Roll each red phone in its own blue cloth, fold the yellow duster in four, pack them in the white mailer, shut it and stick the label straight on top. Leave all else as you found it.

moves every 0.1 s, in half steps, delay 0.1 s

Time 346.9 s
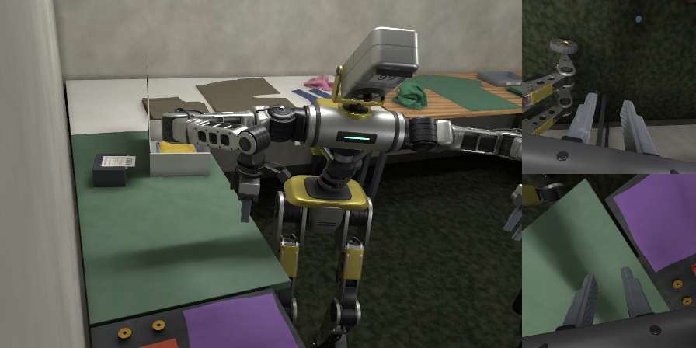C530 R511670480500600500502500400030e460634526 L696672491483598499506500400031e716635560

B467500500
B460500500
B453500500
B446500500
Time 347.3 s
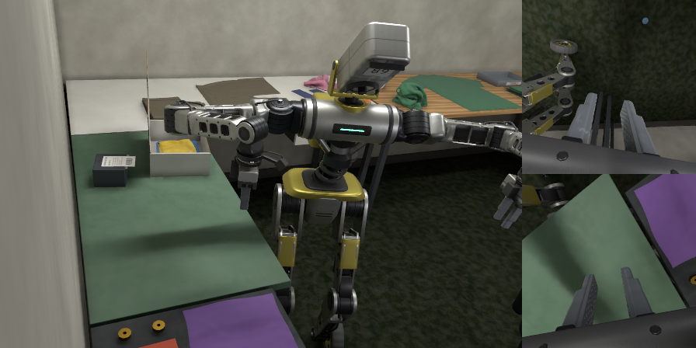C530 R510670495500600500502500400030e459634540 L695672506483598499506500400031e716635573

B441500500
B437500500
B434500500
B432500500
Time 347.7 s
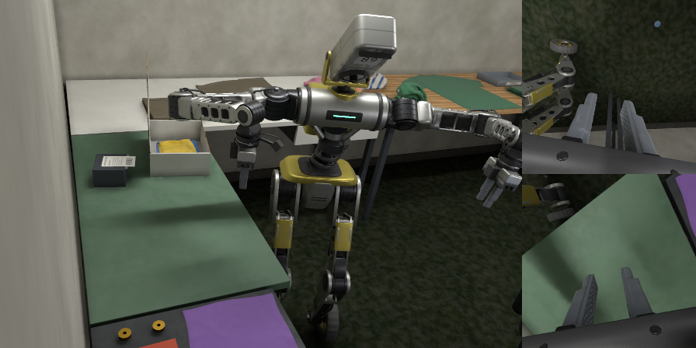C530 R509670522500600500502500400030e457634565 L693672533483598499506500400031e714635599

B431500500
B431500500
B432500500
B435500500
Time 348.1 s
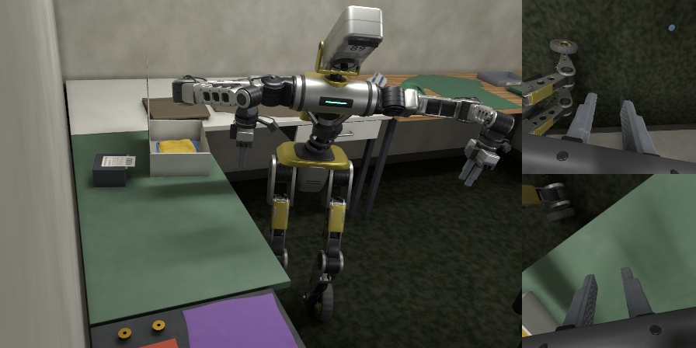C530 R507670552500600500502500400030e455634595 L691672563483598499506500400031e712635629

B439500500
B443500500
B449500500
B455500500
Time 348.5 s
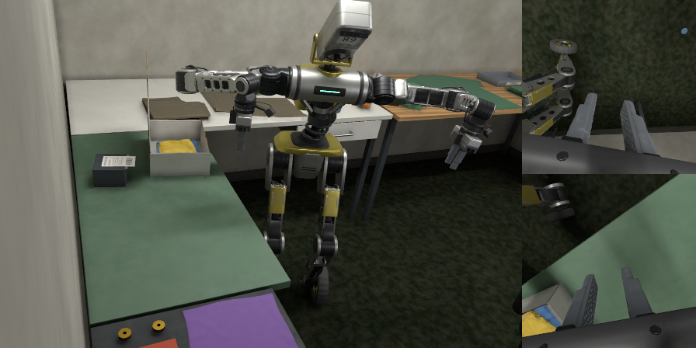C530 R505670579500600500502500400030e454634622 L690672589483598499506500400031e710635656

R501502498 L501500498 B463500500
B471500500
B479500500
B487500500
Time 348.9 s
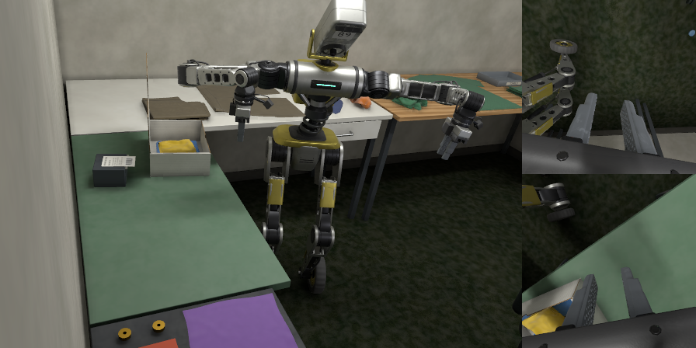C530 R504670594500600500502500400030e452634639 L689672605483598499506500400031e709635673

B495500499
B500500495
B501500489
B500500481
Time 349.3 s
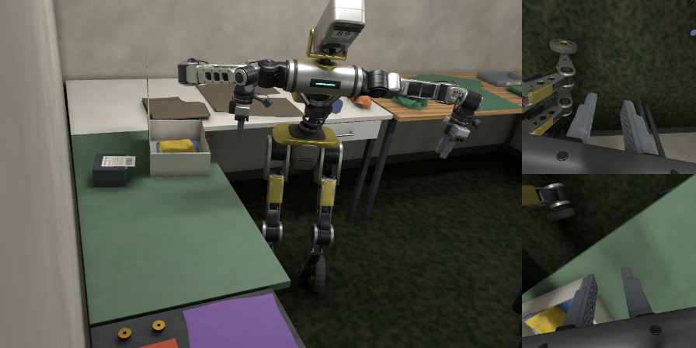C530 R503670596500600500501500400030e452634643 L688672605483598499505500400031e709635676

B500500473
L498500499 B500500466
R498500499 B500500460
B499500454
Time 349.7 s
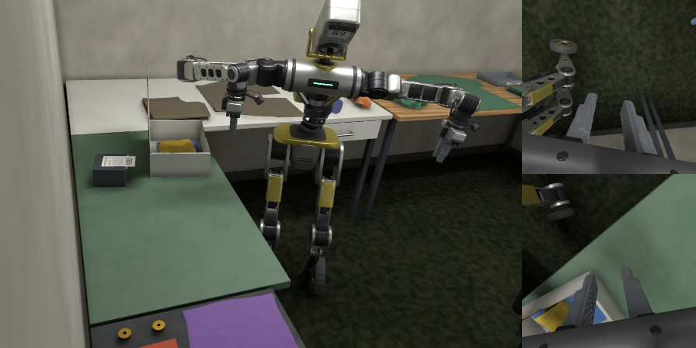C530 R496670603500600500492500400030e449634653 L680672596483598501496500400031e708635665

B499500447
R499500502 B500500442
L499500497 B500500437
B500500432
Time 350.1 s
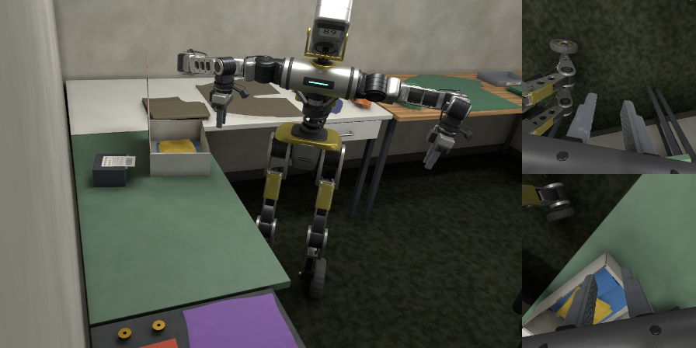C530 R484670618500600500476500403030e447634674 L665672580483598504480500402031e704635645

B500500428
B500500425
B500500422
B500500419
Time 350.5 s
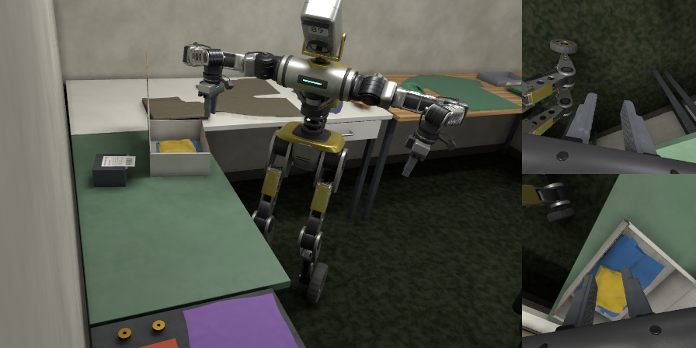C530 R472670641500600500455500411030e448634703 L640672563484598508459500409031e693634619

B500500418
B500500417
B500500417
B500500417
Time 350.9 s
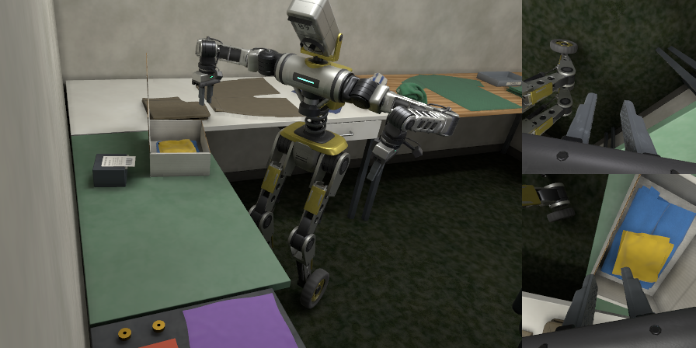C530 R465670669500600500434500425030e457634734 L608672551487598511437500422031e673634592

B500500418
B500500419
B500500422
B500500425
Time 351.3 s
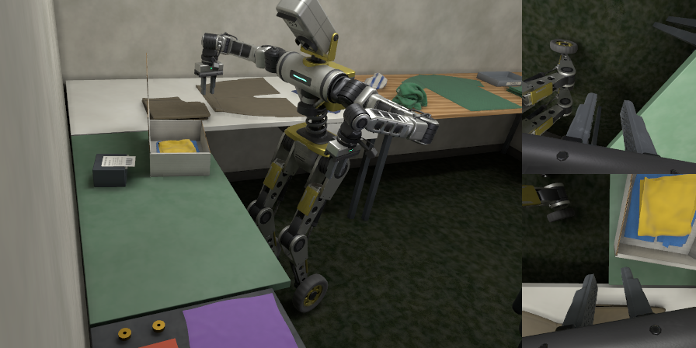C530 R466670697500600500418500443030e474634763 L575672548490598514420500440031e648634571

B500500429
B500500433
B500500437
B500500442
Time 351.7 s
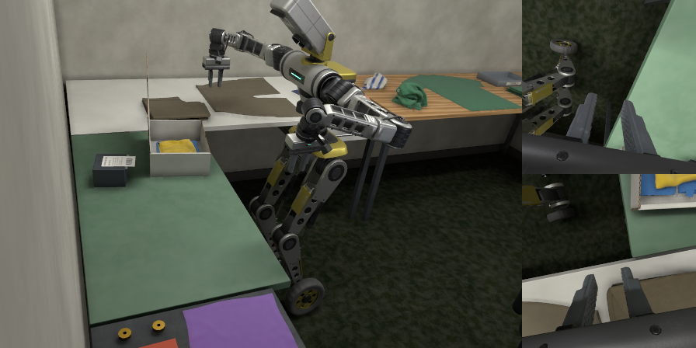C530 R471670720500600500407500462030e495634783 L547672551493598516409500459031e622634558

B500500448
B500500454
B500500461
B500500468
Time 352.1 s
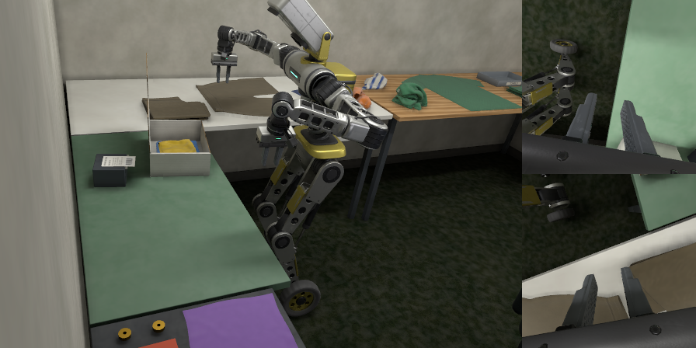C530 R479670736500600500403500477030e512634795 L527672558496599517404500473031e602634553

L503500499 B500500474
R499500497 B500500481
B500500489
hold
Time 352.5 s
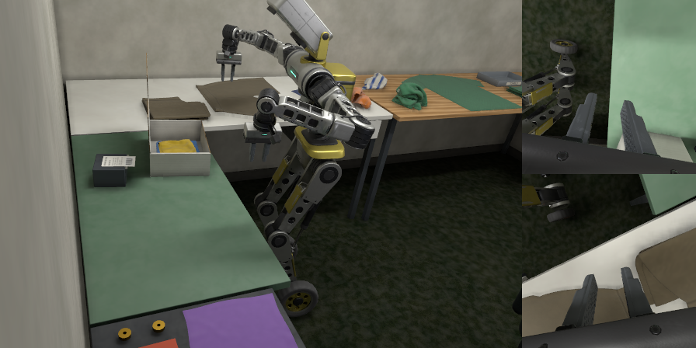C530 R483670743500600500401500484030e522634800 L519672561497598517402500480031e591635551

hold
hold
hold
R502500494498500499500
R503500486492498499500
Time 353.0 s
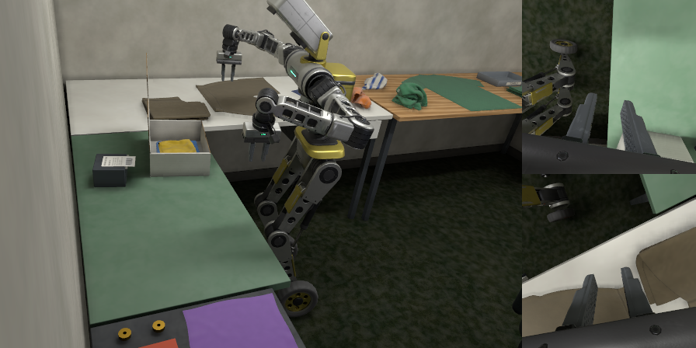C530 R483670743500600500401500484030e522634800 L519672562497598517402500480031e591635551

R506502477488496498500
R509502469484494498500
R510498459480494497500
R513496452473494497500
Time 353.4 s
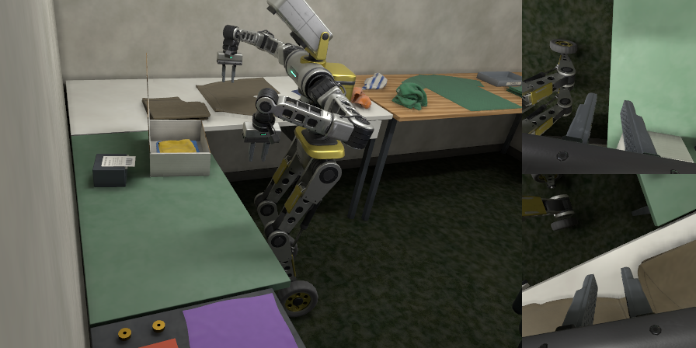C530 R484670739501600494402500482030e522634801 L519672562497598517402500480031e591635551

R516492442470494496500
R521488435466494494500
R524482428460494494500e507494505
R524472426455496495500e510490508
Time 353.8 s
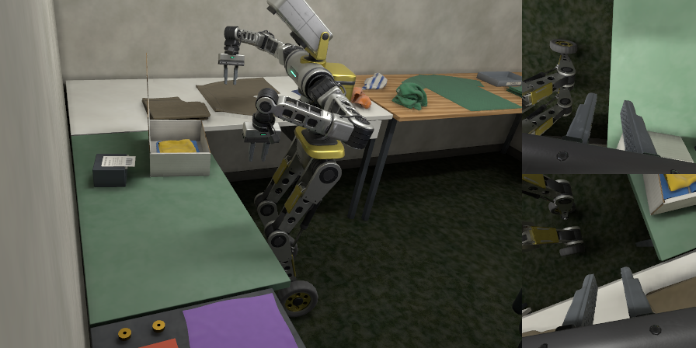C530 R488668726505595470403498477030e523634801 L519672562497598517402500480031e591635551

R526462422451498493500e511494506
R524454420450500491500e508498503
R520442420446504489500e508498503
R517432423443508488500e511500504
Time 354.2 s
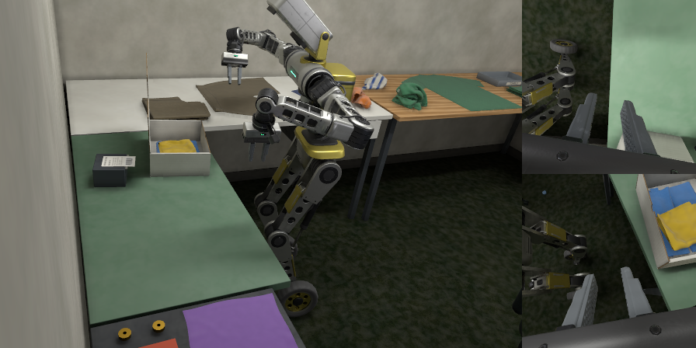C530 R493661709511579440403495477030e525633802 L519672562497598517402500480031e591635551

R510422429443512488500e511500506
R501414437441516486500e511498506
R492408446441522481500e509498503
R477404458442530477500e509498503
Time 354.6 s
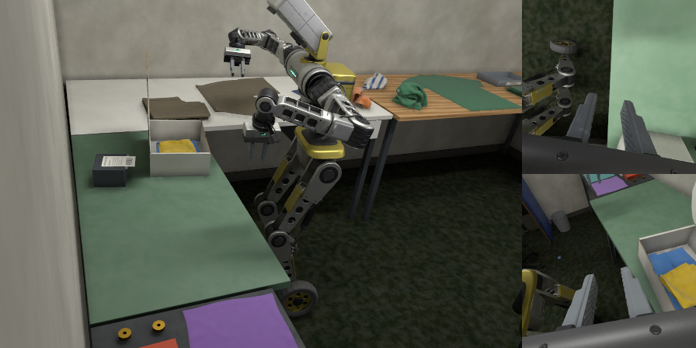C530 R495644693510546412401496487030e526633802 L519672562497598517402500480031e591634551

R457402472442536471500e508498503
R436402488443540458500e502500501
R413408505444544444500e494500498
R398420519446542432500e489500496
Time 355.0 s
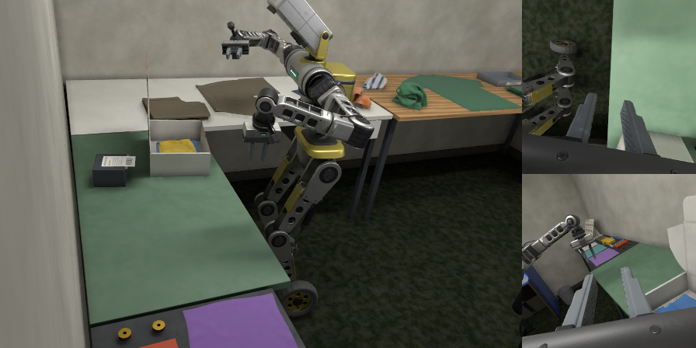C530 R486623687491505401402519510030e528633803 L519672562497598517402500480031e591634551

R390438529448538424500e483500494 Le500500500
R385458536452536421500
R387478543454534420500
R392498547457532419500
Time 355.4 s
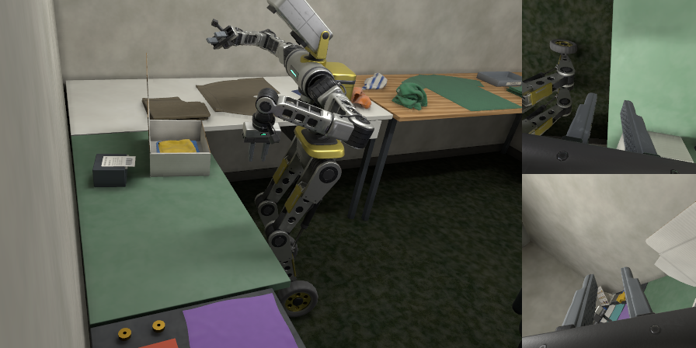C530 R463610693458483411433572518030e524632802 L519672562497598517402500480031e591634551

R401518545459532419500e482504491
R412538543461530418500e480510491
R427554538464528417500e481508489
R444562533467524420500e481502489
